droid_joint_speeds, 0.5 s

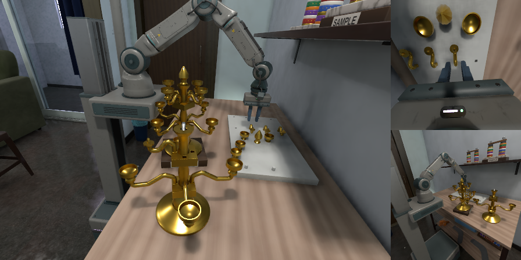R joints -6 49 -15 91 23 44 68, 625 -31 92, 0 7 -100, -100 -1 0, 25. Torso joints 576. Base. Camera 439 -885 439, -9 89 -45, 99 12 3

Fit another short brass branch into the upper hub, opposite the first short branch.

[0.03, 0.13, 0.04, -0.03, 0.04, -0.10, -0.02, 0.77, 0.000, 0.000, 0.000, 0.000]
